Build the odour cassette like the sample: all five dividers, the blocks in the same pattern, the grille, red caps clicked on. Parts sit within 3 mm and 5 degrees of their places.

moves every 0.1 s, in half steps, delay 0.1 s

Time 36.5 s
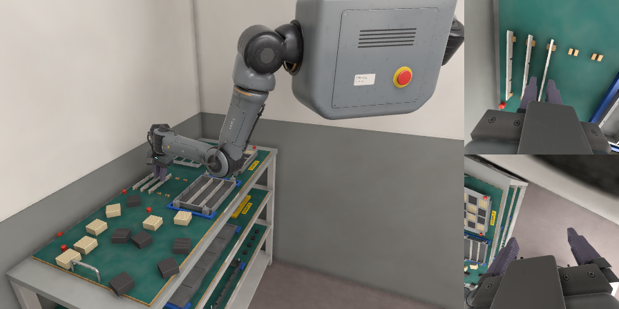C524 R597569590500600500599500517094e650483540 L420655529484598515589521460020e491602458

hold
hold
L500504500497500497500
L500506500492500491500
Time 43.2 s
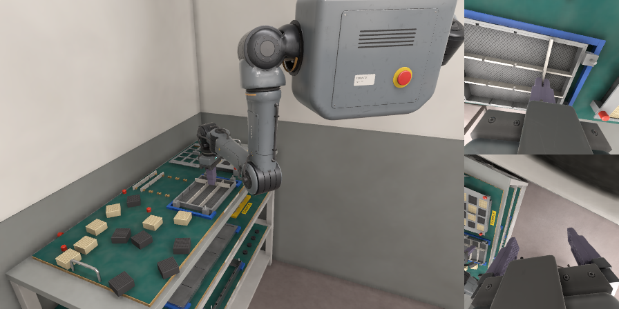C524 R597569590500600500599500517094e650483540 L475657518501600499542501591002e516606439

L500508497
L501512499501498501500
L501510499
L500504500
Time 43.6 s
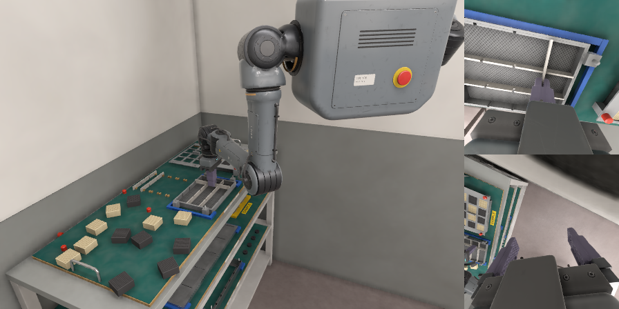C524 R597569590500600500599500517094e650483540 L475659518500600499541501591002e516606438

L499502501
hold
L500502503
L501502501
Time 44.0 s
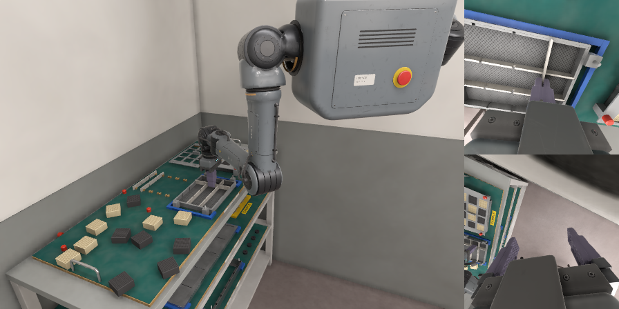C524 R597569590500600500599500517094e650483540 L475659518500600499541501591002e516606438

L500502500
L500504500
hold
hold
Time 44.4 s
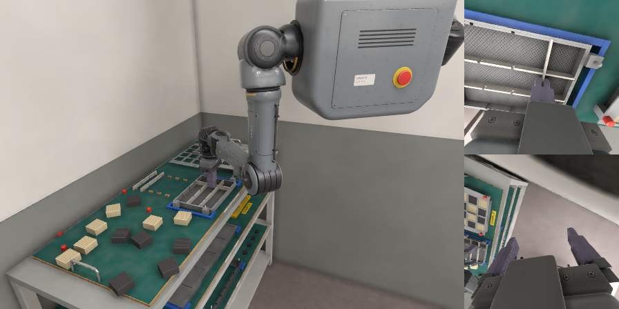C524 R597569590500600500599500517094e650483540 L475660518500600500541501591002e517606438

L500500500
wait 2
L500502500
L500504500
L500504500
L500504500500500500518
hold
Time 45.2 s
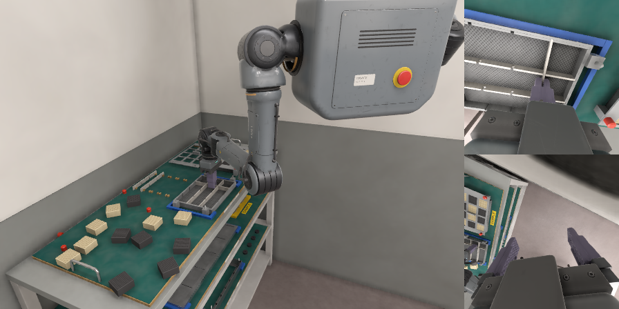C524 R597569590500600500599500517094e650483540 L475661518500600499541501591002e517606438

hold
hold
hold
hold
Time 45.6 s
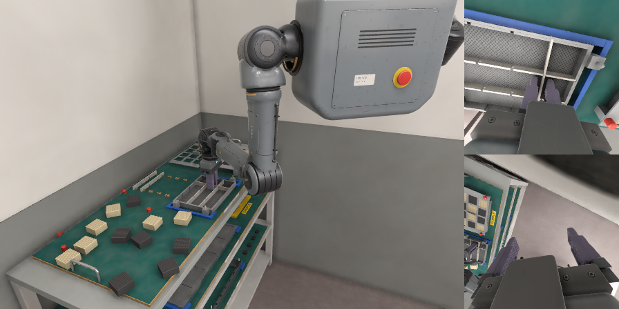C524 R597569590500600500599500517094e650483540 L475661518500600499541501591020e517606438

L500498500
L500488500
L497474500500502500500
L490464501500506500500
L480460504501514501500
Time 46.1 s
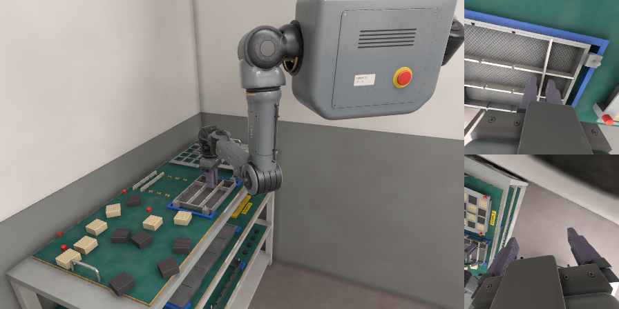C524 R597569590500600500599500517094e650483540 L474657518500600499543501591020e516606438

L467472508501524501500
L455488510501530501500
L450496513501534501500
L448500514500536500500
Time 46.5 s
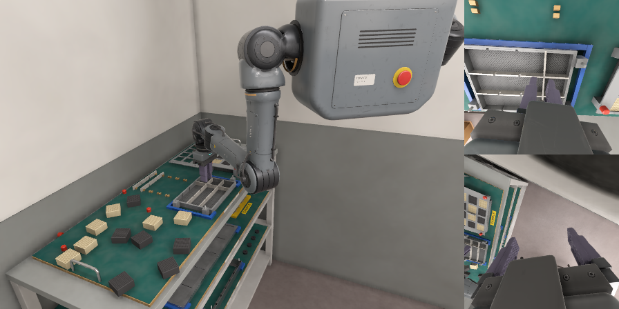C524 R597569590500600500599500517094e650483540 L468652519499600501556500583020e515606442

L447500512500538500500
L447498512499538501500
L447498512499536501500
L447500512500536500500
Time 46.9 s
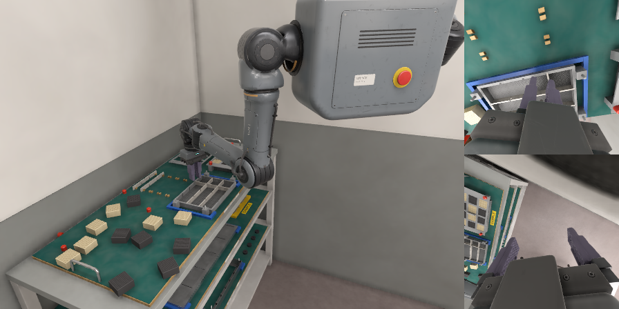C524 R597569590500600500599500517094e650483540 L456652522499600501577500563020e511606450

L448500511500536500500
L448500511499536501500
L447500512499536501500
L448500514499536499500
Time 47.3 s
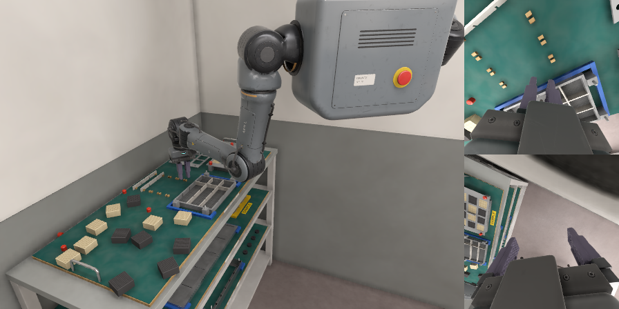C524 R597569590500600500599500517094e650483540 L443652525499600500593501536020e503604459

L447498512499536499500
L447498512500536500500
L448500511501536501500
L448500511500536500500
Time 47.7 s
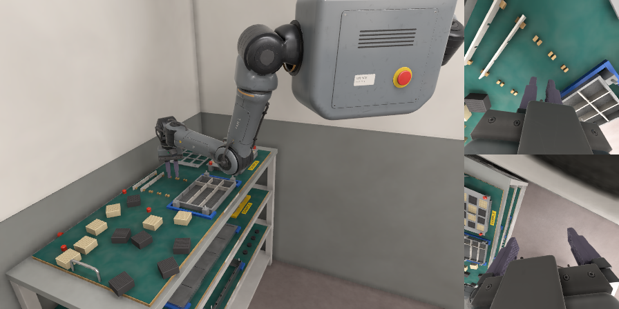C524 R597569590500600500599500517094e650483540 L433652528500600500599500512020e497602465

L450500513500536500500
L447498512501536501500
L448500511500536500500
L448502511500536500500
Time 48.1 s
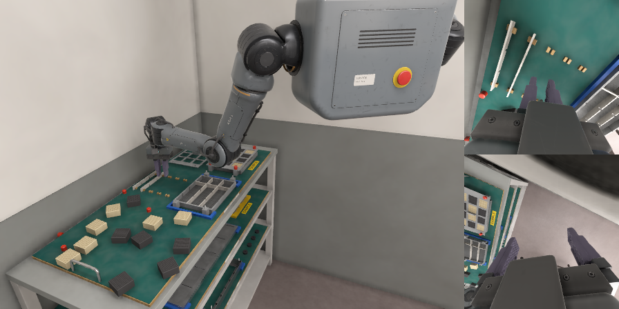C524 R597569590500600500599500517094e650483540 L421652530500600500599500484020e487597470

L454506511500532500500
L465512509500524500500
L480514504501514501500
L490514501501506501500
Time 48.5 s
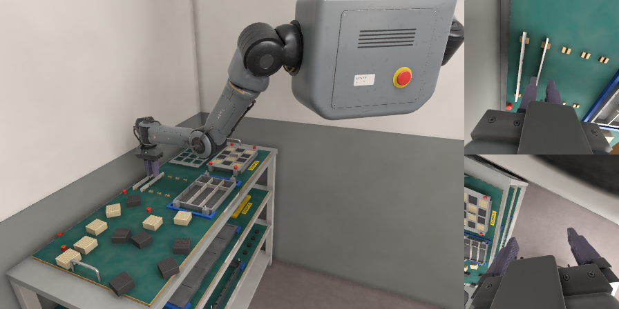C524 R597569590500600500599500517094e650483540 L411654533500600500592500461020e476591473

L497510500500502500500
hold
hold
hold
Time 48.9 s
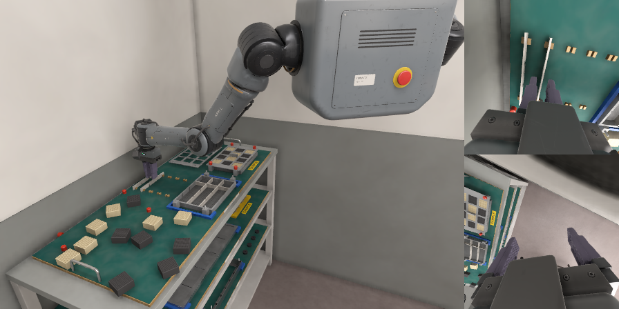C524 R597569590500600500599500517094e650483540 L410656533500600500591500458020e475590473

hold
hold
L501506501
L503514500
L501522499
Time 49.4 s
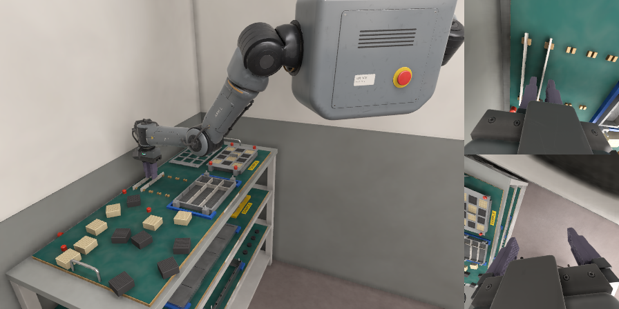C524 R597569590500600500599500517094e650483540 L410657533500600500591500458020e475590473

L501526499
L500520500
L500514500
hold
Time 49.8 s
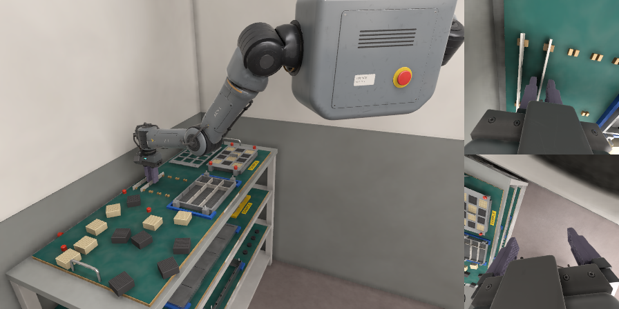C524 R597569590500600500599500517094e650483540 L411661533500600500591500458020e474590473

hold
L500500500500500500480
hold
hold
hold
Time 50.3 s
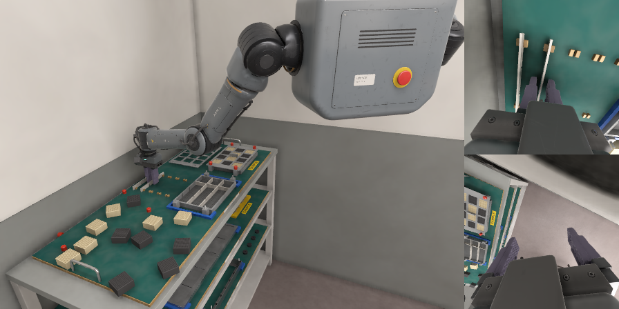C524 R597569590500600500599500517094e650483540 L411662533500600500591500458020e474589473

hold
hold
hold
hold
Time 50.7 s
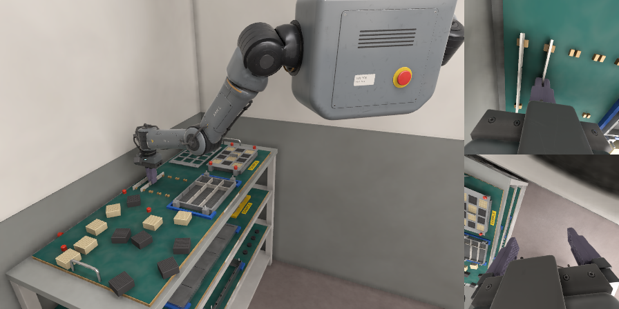C524 R597569590500600500599500517094e650483540 L411662533500600500591500458002e474589473

L501486501
L501472501
L506456498500496500500
L510448494500492500500
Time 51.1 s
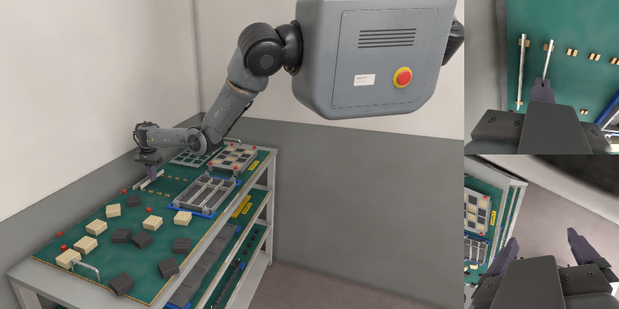C524 R597569590500600500599500517094e650483540 L411656533500600500591500460002e476591473

L522460489499484499500
L535476485499474499500
L545490481500468500500
L548498479500464500500
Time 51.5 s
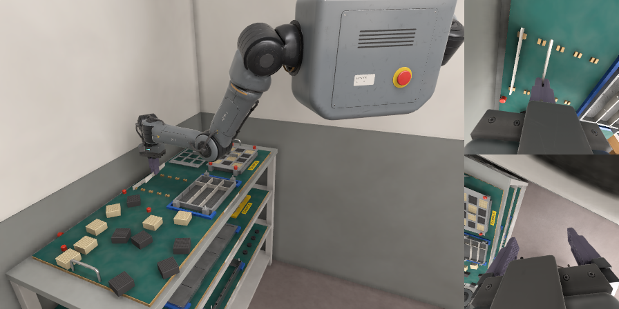C524 R597569590500600500599500517094e650483540 L417649530500600500596500473002e482594472

L547502477500462500500
L547502480501462501500
L548500479501464501500
L548500479501464501500
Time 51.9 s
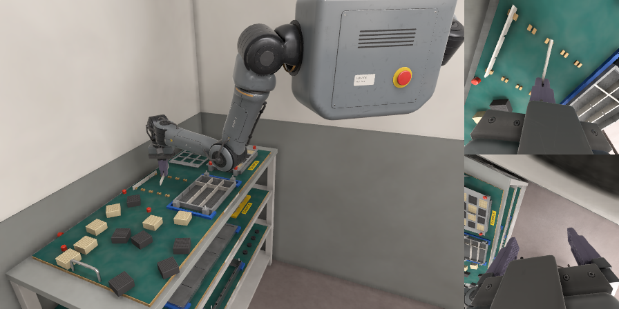C524 R597569590500600500599500517094e650483540 L427650526499600501600501502002e493600467

L547502480501464501500
L547502480503464500500
L548500479503464500500
L548500479503464500500
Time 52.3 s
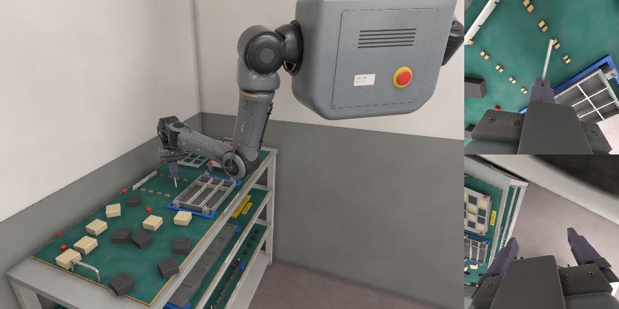C524 R597569590500600500599500517094e650483540 L438650521498600502596502529002e503604459

L548500479503464500500
L548500479503464500500
L548500479503464497500
L547502480502462496500
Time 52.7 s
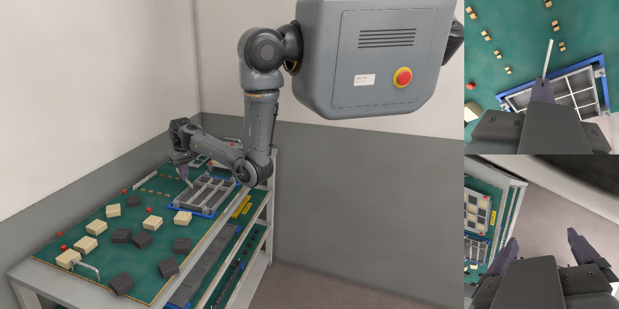C524 R597569590500600500599500517094e650483540 L448650516496600504584501555002e512606451

L547502480500462497500
L548500479500464497500
L550500477502464496500
L548502479502464496500
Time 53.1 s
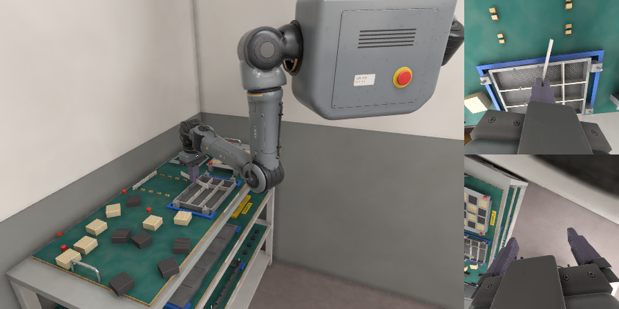C524 R597569590500600500599500517094e650483540 L460650511498600504562498579002e520606441

L544504480499468496500
L539508481496472496500
L528516486495480494500
L516522491493488493500
